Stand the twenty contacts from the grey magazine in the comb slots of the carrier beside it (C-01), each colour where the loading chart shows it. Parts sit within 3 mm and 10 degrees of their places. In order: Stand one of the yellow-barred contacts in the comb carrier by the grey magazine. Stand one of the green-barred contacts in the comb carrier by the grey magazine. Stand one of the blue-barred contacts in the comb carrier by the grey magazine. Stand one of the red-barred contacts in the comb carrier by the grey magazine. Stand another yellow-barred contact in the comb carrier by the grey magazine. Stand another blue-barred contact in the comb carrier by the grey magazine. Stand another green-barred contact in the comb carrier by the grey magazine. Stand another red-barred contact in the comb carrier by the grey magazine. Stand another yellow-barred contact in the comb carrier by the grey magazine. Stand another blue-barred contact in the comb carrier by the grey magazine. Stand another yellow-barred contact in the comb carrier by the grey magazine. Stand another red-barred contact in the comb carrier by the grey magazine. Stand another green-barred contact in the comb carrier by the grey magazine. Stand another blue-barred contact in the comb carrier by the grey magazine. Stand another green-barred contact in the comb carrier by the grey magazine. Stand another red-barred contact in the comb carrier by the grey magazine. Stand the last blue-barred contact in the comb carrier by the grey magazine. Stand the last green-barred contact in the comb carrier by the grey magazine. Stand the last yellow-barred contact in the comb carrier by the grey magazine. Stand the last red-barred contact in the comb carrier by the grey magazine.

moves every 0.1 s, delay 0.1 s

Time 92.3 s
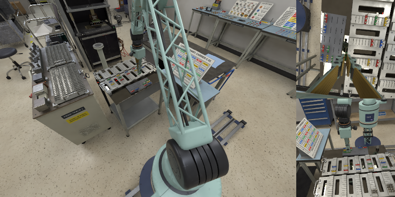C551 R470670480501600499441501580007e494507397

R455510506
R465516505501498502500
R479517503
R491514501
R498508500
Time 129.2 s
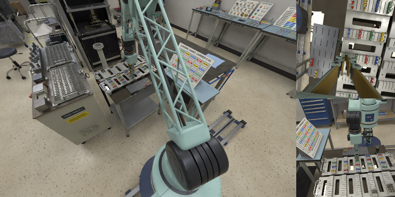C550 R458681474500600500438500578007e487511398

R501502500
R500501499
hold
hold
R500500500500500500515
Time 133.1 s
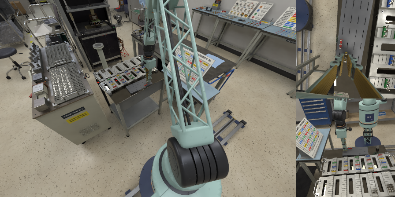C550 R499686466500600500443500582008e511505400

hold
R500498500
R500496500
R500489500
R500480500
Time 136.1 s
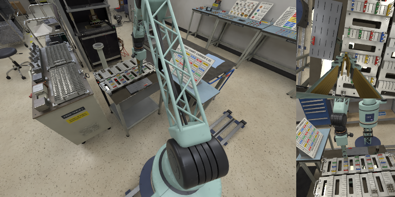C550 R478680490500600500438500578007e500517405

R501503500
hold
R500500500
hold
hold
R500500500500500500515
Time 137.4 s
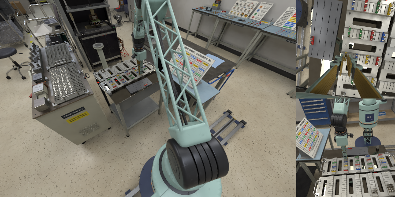C550 R478681490500600500438500578013e500517405

R504483490500501500500
R510482475
R515486462500502500500
R517492455499502500500
R518498452498502500500
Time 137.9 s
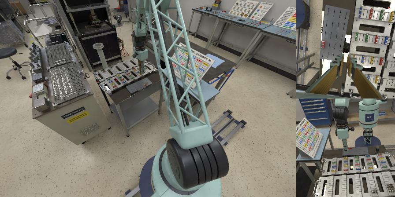C550 R483674475500600502440499580013e503502397

R519502451498502500500
R517507455498502500500
R514515463498502499500
R510519476
R505517488498501499500
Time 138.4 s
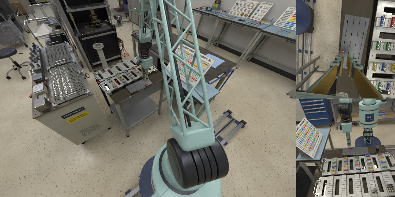C550 R492679454500600502442498582013e507494391

R502511497
hold
R500500500
R500500500499500500500
hold
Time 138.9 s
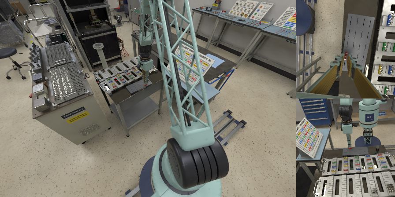C550 R492682453500600500443500582013e506497393

R500500500
R500504499
R500512500
R500514500
R500509500
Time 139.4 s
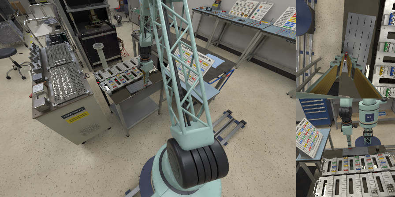C551 R492686453500600499443500582013e506499395

R500503500
hold
hold
R500500500500500500487
hold
hold
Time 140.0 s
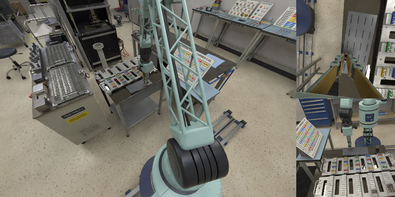C550 R492686453500600500443500582012e506500395

hold
hold
hold
R500499500
R500497500
R500493500
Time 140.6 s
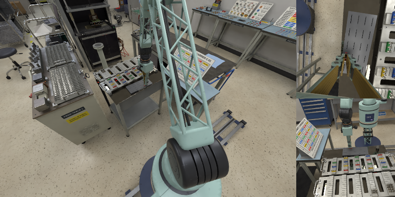C550 R492686453500600500443500582007e506500395

R500483500
R500472503
R502467516500499500500
R504471532
R505483545499499500500
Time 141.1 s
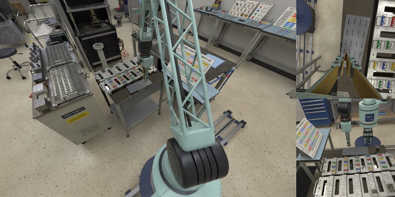C550 R493672460500600500442500582007e508493391

R505494552499498500500
R506500554501498500500
R506502555502498500500
R506502555
R506505554503499500500
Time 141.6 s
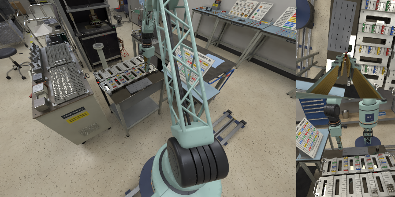C550 R496670489500600498440502580007e512508403

R505511546503498500500
R504517537
R502519522
R501515509
R500508502
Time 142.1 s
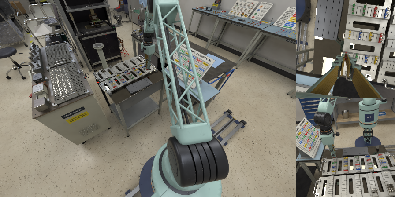C550 R498677505500600499438501579007e513523412

hold
hold
hold
R500504501
R501508501
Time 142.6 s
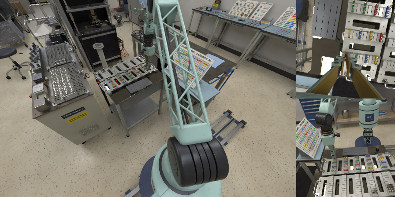C550 R497678505500600500438500579007e512523412

R500507502
R499502502
R498502502
R498502502
R499502501
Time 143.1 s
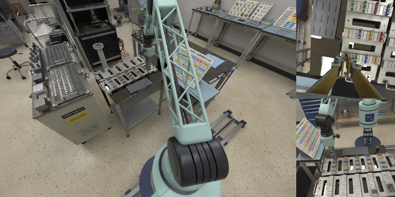C550 R497680506500600500438501579007e512525413

R500503500
R500504500
R500503499
R500502499
hold
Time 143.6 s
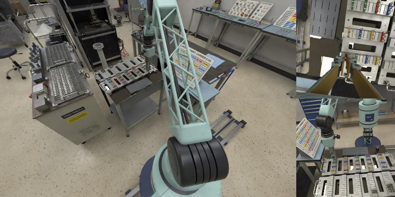C550 R497681505500600500438500579007e512525413

hold
R500500500500499500514
R500500500500499500506
hold
hold
R500499500
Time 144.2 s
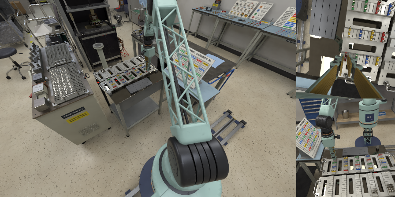C550 R497681505500600500438500578013e512525413

R500494500
R500486500
R499473498
R498463495500500500540
R495457490499500500540
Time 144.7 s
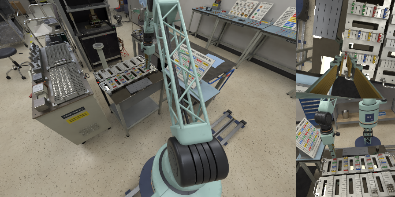C550 R497671504500600501438499578013e513517409

R493458485499500500540
R490461480499500500540
R489462476499500500537
R487465474
R487466473
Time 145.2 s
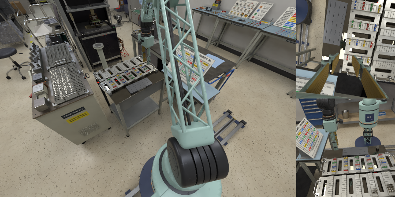C550 R492650493499600502438498578060e511499395

R487469475
R489474479
R493483485
R496490490
R498496496
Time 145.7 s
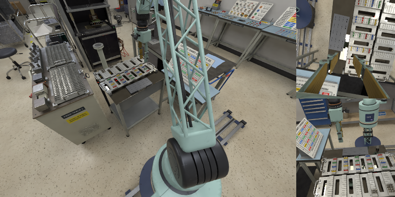C550 R487637483500600502438499578060e509488386

hold
hold
hold
hold
hold
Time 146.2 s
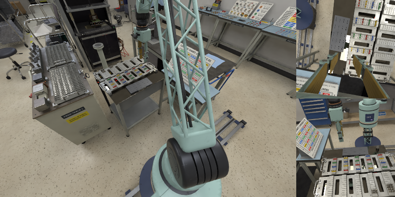C550 R487637483500600500438500578060e509488386

hold
hold
hold
hold
hold
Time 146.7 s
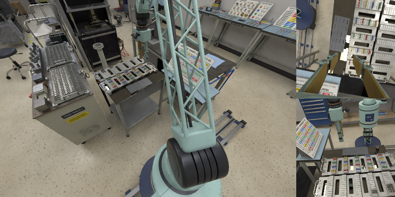C550 R487637483500600500438500578060e509488386

hold
hold
hold
hold
hold
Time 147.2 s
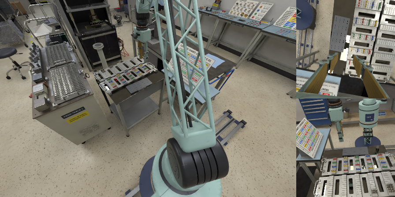C550 R487637483500600500438500578060e509488386

done
